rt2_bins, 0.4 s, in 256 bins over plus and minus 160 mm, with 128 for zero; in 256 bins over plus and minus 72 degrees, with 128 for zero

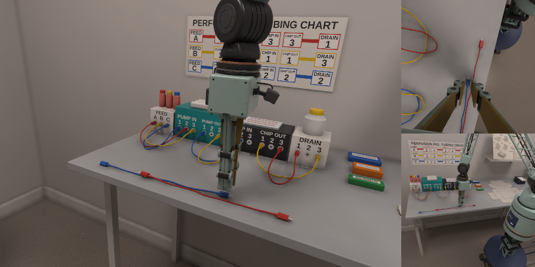R 537 -263 53, 0 0 -100, -9 100 0, 19. Base. Camera 358 259 343, 42 -85 -32, -89 -46 6

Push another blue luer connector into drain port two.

0 136 129 118 128 128 127 221 128 128 128
